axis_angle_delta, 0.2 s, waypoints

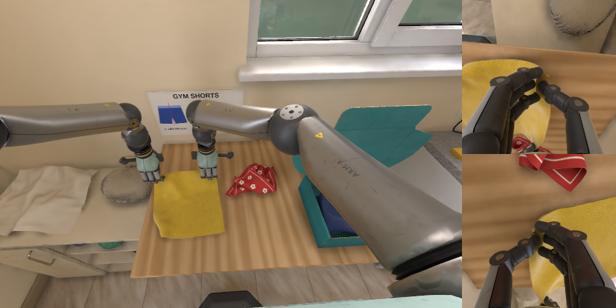R 601 54 74, 1 0 -100, -100 0 -1, 1, tips 0 -6 143, 23 3 145, 0 12 147, -23 4 144. L 597 269 74, 1 0 -100, 100 0 1, 2, tips 0 7 143, 23 -3 144, 0 -13 148, -23 -3 144. Base. Camera 136 -3 715, 66 -4 -75, -6 -100 0

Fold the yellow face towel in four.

right position: -1.6 -0.2 2.7; rotation: -0.13 0.99 -0.10 0.3; gripper: 0.0; thumb: 0.0 0.7 -0.3; index: 0.0 0.0 -0.1; middle: 0.0 -0.9 -0.3; ring: 0.0 0.0 0.0
left position: -1.4 0.0 2.6; rotation: -0.37 0.93 -0.01 0.2; gripper: 0.0; thumb: 0.0 -0.7 -0.3; index: 0.0 -0.1 0.0; middle: 0.0 1.0 -0.4; ring: 0.0 0.1 -0.1
base: 0.0 0.0 0.0
